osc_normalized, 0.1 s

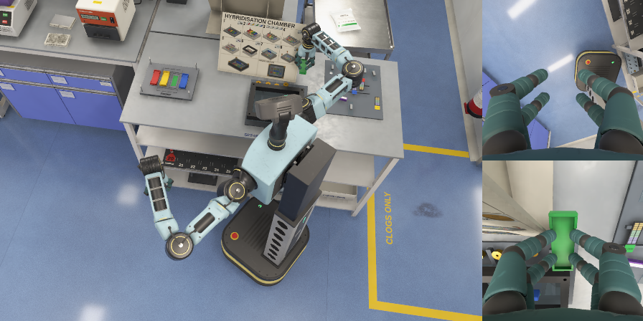R 298 -614 111, 0 0 -100, -84 -54 0, 16, tips 19 -15 131, 19 17 131, -19 16 132, -19 -16 131. L 339 368 161, 0 0 -100, 0 -100 0, 38, tips 19 27 131, 19 -27 131, -19 -27 131, -19 27 131. Base. Camera -311 717 1660, 28 -39 -88, -78 -63 3

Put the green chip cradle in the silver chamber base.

[0.000, 0.000, 0.000, 0.000, 0.000, 0.000, 0.99, 0.000, 0.000, 0.000, 0.000, 0.000, 0.000, 0.000, 0.000, 0.000, 0.000, 0.000, 0.000, 0.000, 0.000, 0.000, 0.000, 0.000, 0.000, 0.34, 0.000, 0.000, 0.000, 0.000, 0.000, 0.000, 0.000, 0.000, 0.000, 0.000, 0.000, 0.000, 0.013, 0.008, 0.000]
